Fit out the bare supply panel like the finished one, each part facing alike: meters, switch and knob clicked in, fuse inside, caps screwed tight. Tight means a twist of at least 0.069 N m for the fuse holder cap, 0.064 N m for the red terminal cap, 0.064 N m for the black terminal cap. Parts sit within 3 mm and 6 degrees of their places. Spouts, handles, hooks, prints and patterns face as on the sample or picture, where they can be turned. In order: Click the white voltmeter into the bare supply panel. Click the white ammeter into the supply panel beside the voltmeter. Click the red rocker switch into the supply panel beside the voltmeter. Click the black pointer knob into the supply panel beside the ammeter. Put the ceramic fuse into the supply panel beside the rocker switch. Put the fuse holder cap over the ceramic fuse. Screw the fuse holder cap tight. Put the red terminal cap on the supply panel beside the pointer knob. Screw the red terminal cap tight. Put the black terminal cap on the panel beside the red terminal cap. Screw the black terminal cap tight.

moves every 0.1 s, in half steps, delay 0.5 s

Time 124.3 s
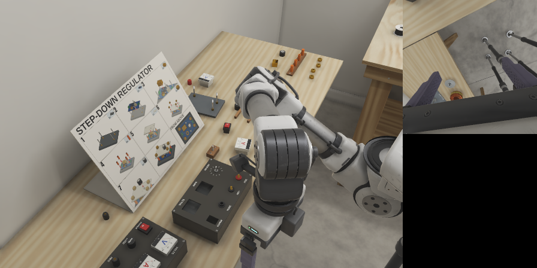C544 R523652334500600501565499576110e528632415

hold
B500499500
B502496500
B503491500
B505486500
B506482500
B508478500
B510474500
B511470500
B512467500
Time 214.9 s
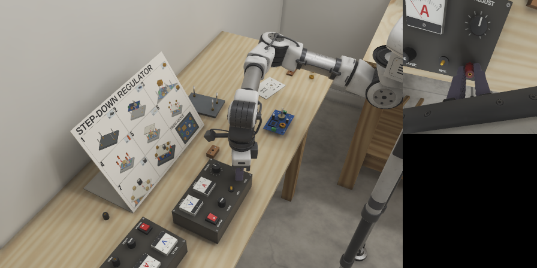C544 R519714424500600500525500597016e550662508

R500502502500618500500
R500502502500618500500
R500502502500620500500
R500502502498620500500
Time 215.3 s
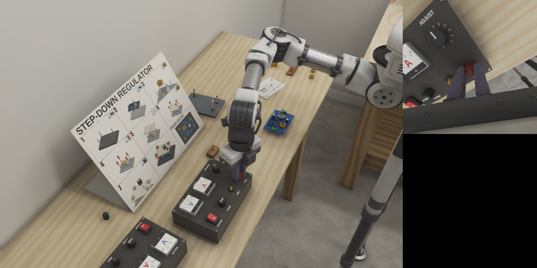C544 R519714424500600500590500544016e551658508

R500502502498620498500e502494502
R500502502500620498500e498506502
R500502502500618498500
R500502502500618498500e500502502
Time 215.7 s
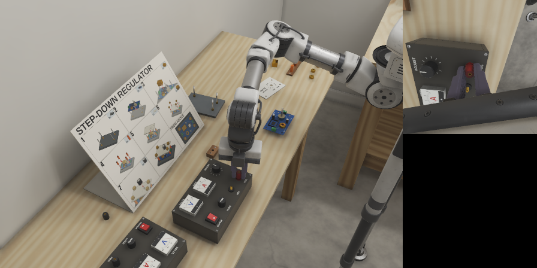C544 R519714424500600500592500461016e552652507

R500502502500620498500e498506502
R500502502500620498500
R500502502500620500500e498506500
R500502500500618500500
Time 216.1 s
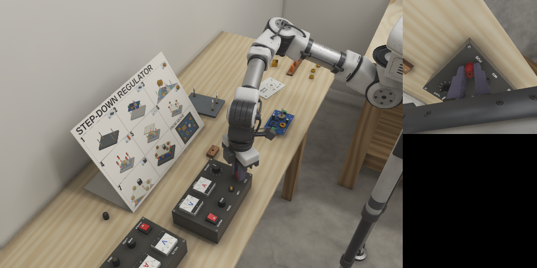C544 R519714424500600500530500405016e553650507

R500502500498618498500e504490499
R500502500498620500500
R500502500500612500510
R500502500500572500509
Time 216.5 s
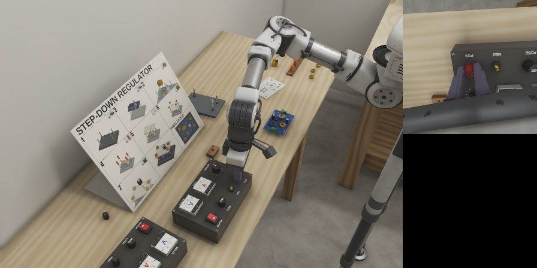C544 R519714424500600500447500415016e553650507

hold
hold
R500498500500492500500
R500498500500454500500
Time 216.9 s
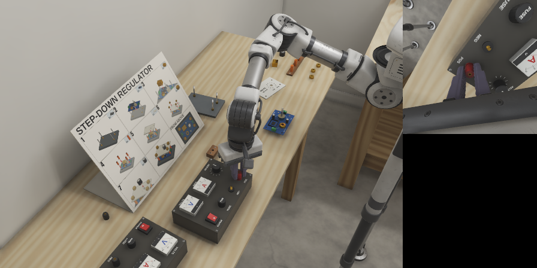C544 R519714425500600500401500489016e554646506

R500498500500414500500e489532508
R500500500500392500500
R500500500500388500500
R500500500500386502500
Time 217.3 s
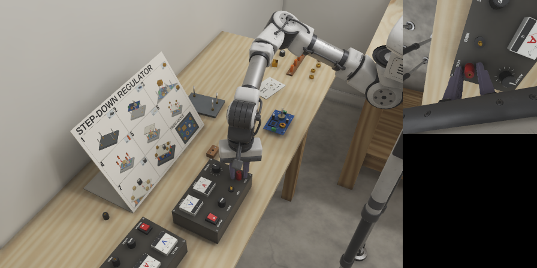C544 R519714425500600500401500489025e554645506

R500500500500386502500
R500502500500386500500
R500500500500386500500
R500500500500388502500
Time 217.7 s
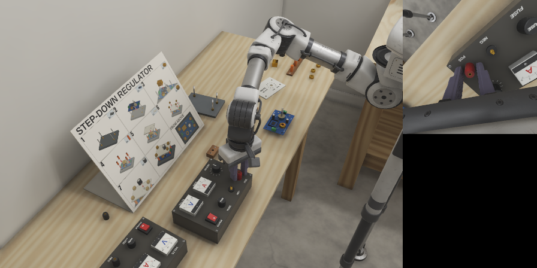C544 R519714425500600500436500423025e552652508

R500500500500388502500
R500500500502386500500
R500500500502386500500
R500500500500386500500
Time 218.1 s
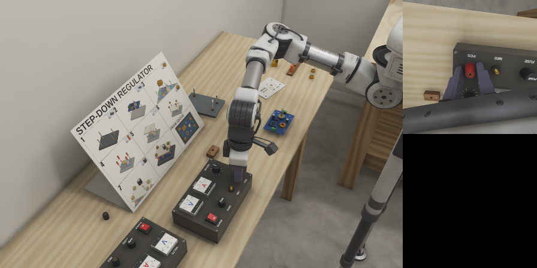C544 R519714425500600500512500401025e551657508

R500500500500388500500
R500500500500388502500e496522503
R500500500500386502500
R500500500500386500500
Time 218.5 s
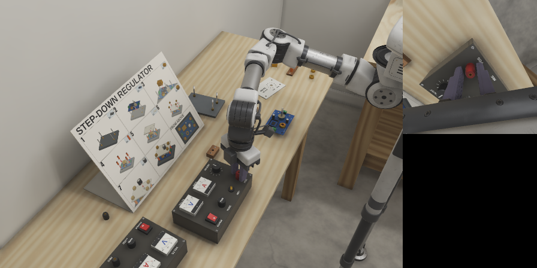C544 R519714425500600500574500433025e550661508

R500502500500386500500
R500502500500388500500
R500500500500388500500
R500500500500386502500
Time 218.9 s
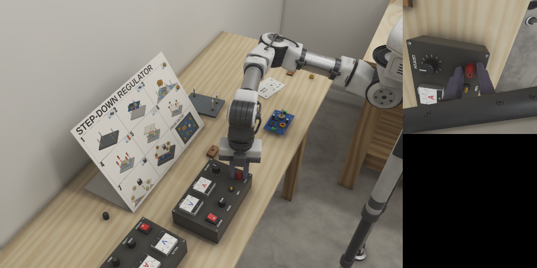C544 R519714425500600500598500519025e549665508

R500500500500394502475e498514498
R500500500502432500500
hold
R500500500500496500500
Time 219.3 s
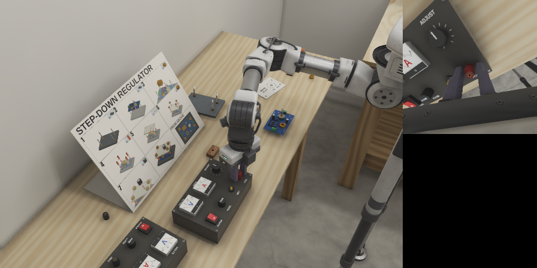C544 R519714425500600500562500578025e549668508

hold
hold
R500500500500546500500
R500500500500590500500
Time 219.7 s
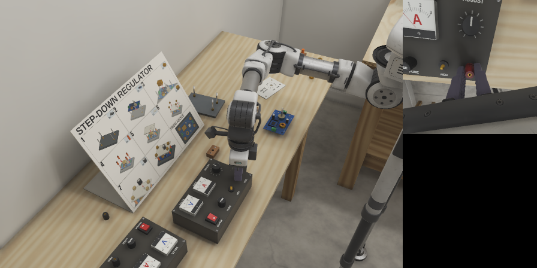C544 R519714424500600500516500599016e548670508

R500500500500612500500
R500500500500612500500e503490504
R500500500498614498500
R500500500498614498500
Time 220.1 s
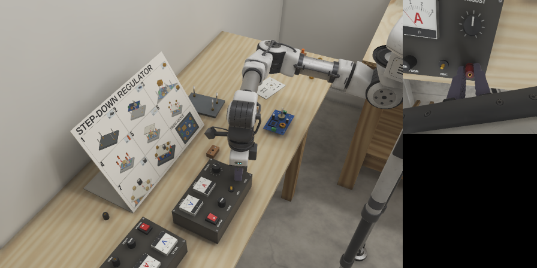C544 R519714424500600500527500596016e548669508

R500500500498614500500
R500500500500612500500
R500500500500612500500
R500500500500614500500e502490502
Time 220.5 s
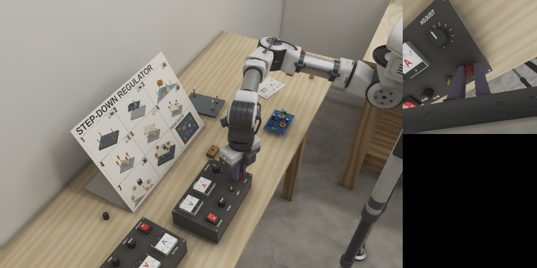C544 R519714425500600500588500547016e549667508

R500500500500614500500
R500500500500614500500
R500500500498614500500
R500500500498614500500
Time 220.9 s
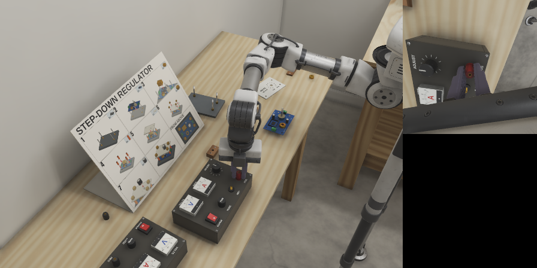C544 R519714425500600500595500468015e550663508

R500500500500612498500
R500500500500612498500
R500500500498614498500
R500500500498614500500
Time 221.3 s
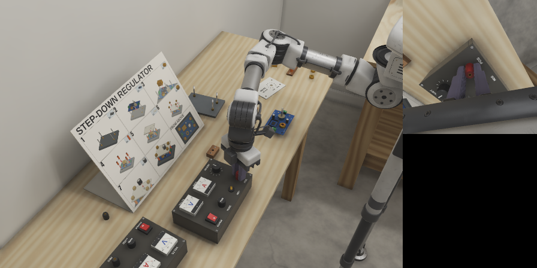C544 R519714424500600500541500409015e550660508

R500500502500614500500
R500500502500614500500
R500500502498614500500
R500500502498606500510
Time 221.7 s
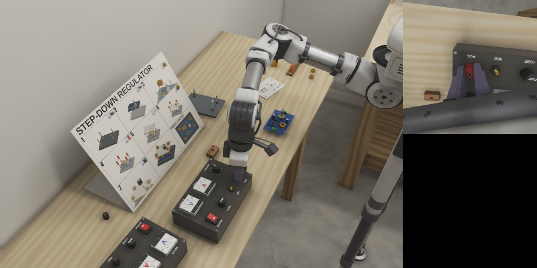C544 R519714424500600500452500412015e552654508

R500500502500568500509
R500500502500526500500
hold
hold
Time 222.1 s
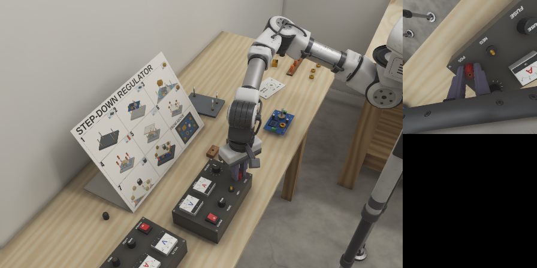C544 R519714424500600500406500465015e553648507

hold
R500500498500492500500
R500500498500454500500
R500500500500412500500e491530506
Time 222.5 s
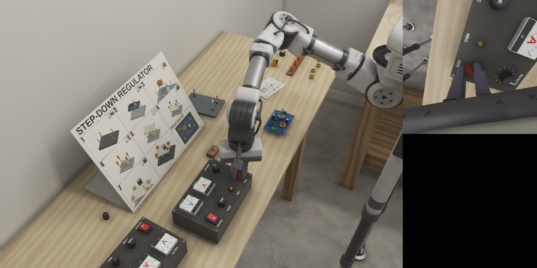C544 R519714425500600500400500495024e554646507

R500500502500392500500
R500500500500388500500
R500500500500386502500
R500500498500386502500
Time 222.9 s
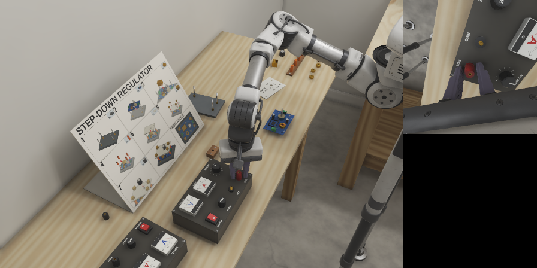C544 R519714424500600500402500482024e554647507

R500500500502386502500
R500500500502386500500
R500502500500388500500
R500500500500388500500
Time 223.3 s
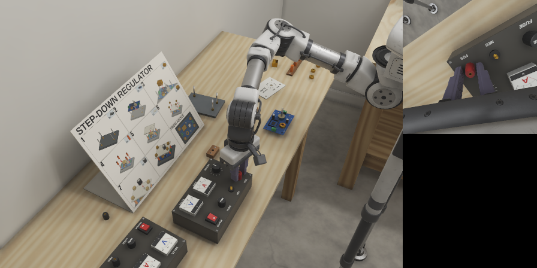C544 R519714425500600500453500412024e552653508

R500500500500386502500
R500500500500386502500e494526501
R500500500500388500500
R500500500500388500500
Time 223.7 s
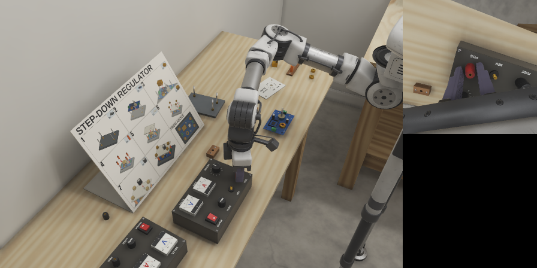C544 R519714424500600500522500402024e551658508

R500500500500386500500
R500500500500386502500
R500500500500386502500
R500500500502386502500
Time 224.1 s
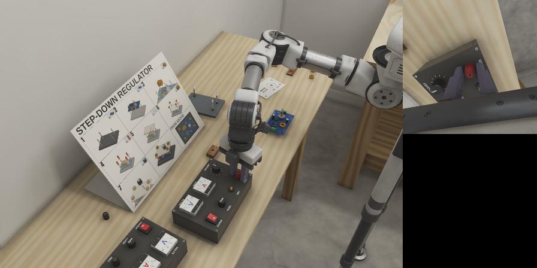C544 R519714425500600500586500449024e550663508

R500500500502388500500
R500500500500388500500
R500500500500386500500
R500500500500394500476e498516500
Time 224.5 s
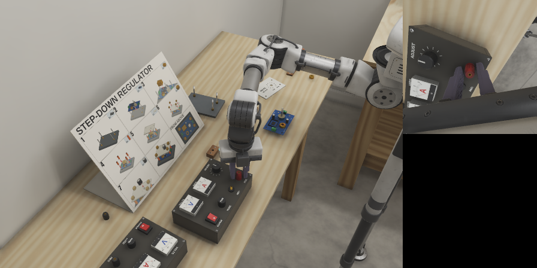C544 R519714425500600500592500538024e549666508

R500500500500432500500
R500500500500474500500
hold
hold
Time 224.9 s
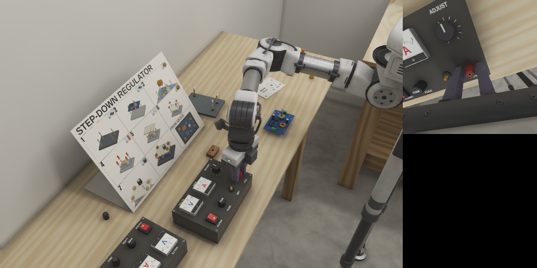C544 R519714425500600500536500593024e549669508

hold
R500500500500508500500
R500500500500546500500
R500500500500586500500
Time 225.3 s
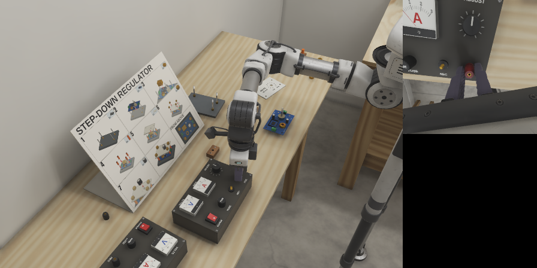C544 R519714424500600500516500599016e548670508

R500500500500608500500
R500500500500612500500e502490502
R500500500500614498500
R500500500500614498500
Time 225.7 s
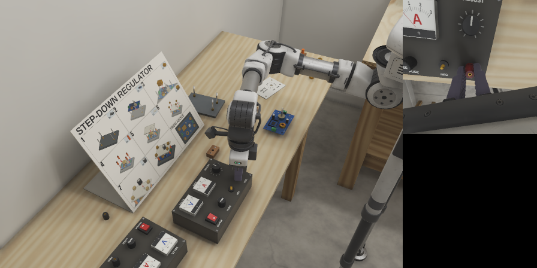C544 R519714424500600500529500596016e548669508

R500500500500614500500
R500500500500612500500
R500500500498612498500
R500500500498614500500e503490504
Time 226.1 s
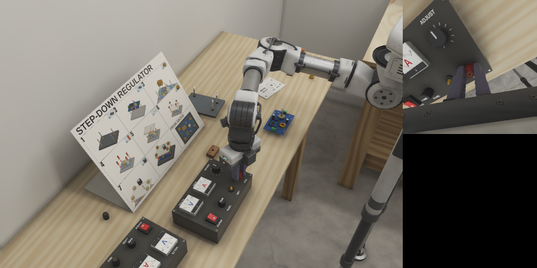C544 R519714424500600500588500547016e549667508

R500500500500614500500
R500500500500614498500
R500500500500614500500
R500500500500614498500
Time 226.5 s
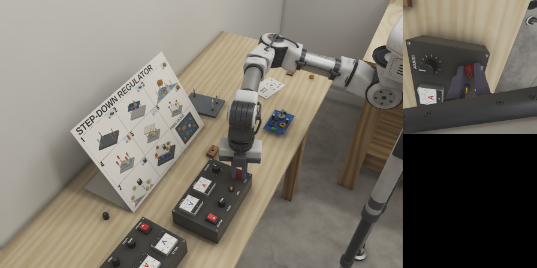C544 R519714424500600500595500468016e550663508

R500500500498612498500
R500500500498612500500
R500500500498614500500
R500500500498614500500
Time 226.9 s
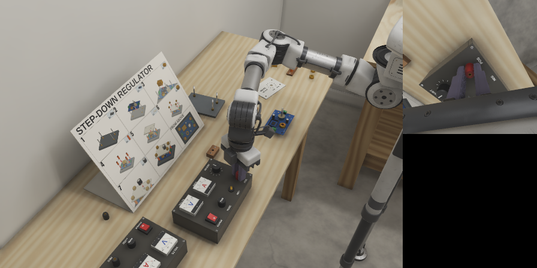C544 R519714424500600500541501409016e550660508

R500500500498614500500
R500502500498612500500e506480499
R500500502498612498500
R500500502498606498510
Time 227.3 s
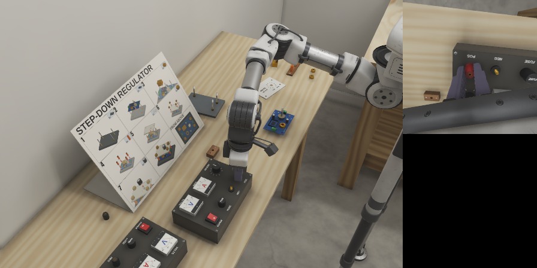C544 R519714424500600500452500412016e552654508

R500500502500568500509
R500500502500528500500
hold
hold
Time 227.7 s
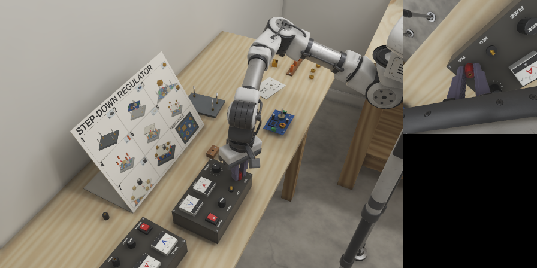C544 R519714424500600500406500465016e553649507

R500500498500498500500
hold
hold
hold
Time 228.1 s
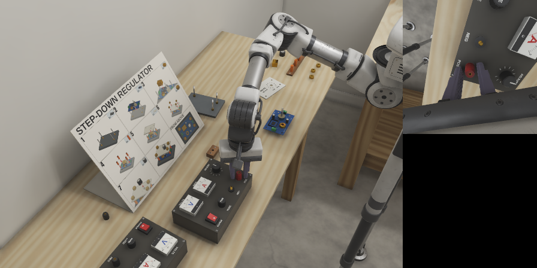C544 R519714425500600500400500495025e554647507

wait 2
R500500500500454500500
R500500500500410500500
R500500500500388500500
R500500500500388502500
R500500500500386502500
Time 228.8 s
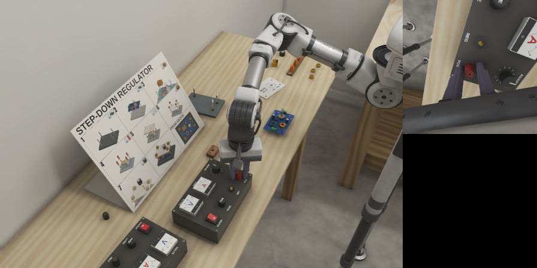C544 R519714424500600500400500495025e554647507

R500500500500386502500
R500502500502386502500e492530502
R500500500502388500500
R500500500500388500500
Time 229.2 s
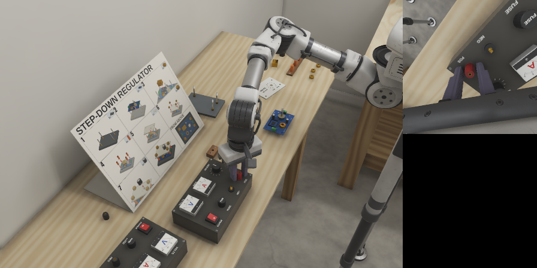C544 R519714425500600500428500430025e552652508

R500500500500386500500
R500500500500386502500
R500500500500386502500
R500500500500388500500
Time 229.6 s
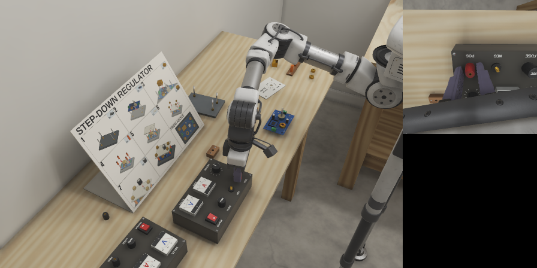C544 R519714425500600500502500400025e551658508

R500500500500388500500
R500500500500386500500
R500500500500386502500
R500500500500388502500e495522497
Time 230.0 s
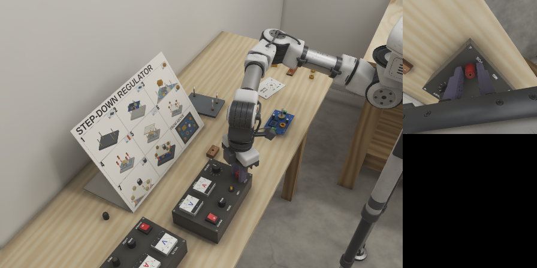C544 R519714425500600500574500433025e550662509

R500500500502388502500
R500500500502386500500
R500500500500386500500
R500502500500386500500
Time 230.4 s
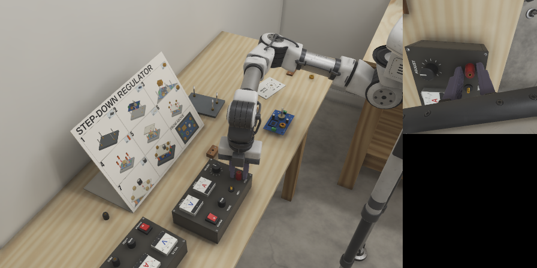C544 R519714425500600500600500508025e549665509

R500500500500394502475
R500500498500432500500
R500500500500474500500
hold
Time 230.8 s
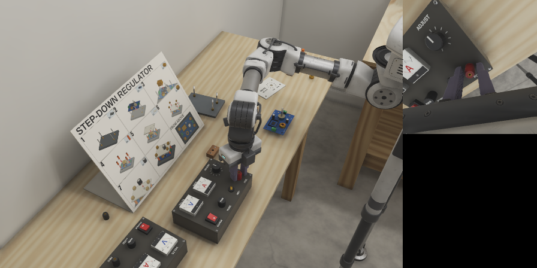C544 R519714425500600500570500572025e549669508

hold
hold
R500500500500508500500
R500500500500548500500
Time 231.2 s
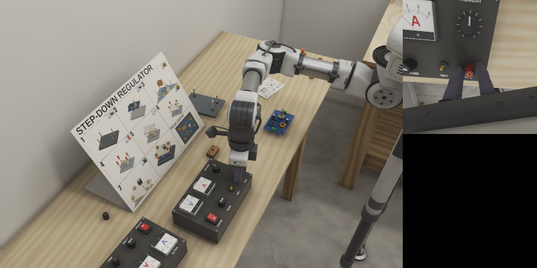C544 R519714425500600500516500599017e548670508

R500500500500592500500
R500500500500616500500e500494498
R500500500500620498500
R500500500500620498500
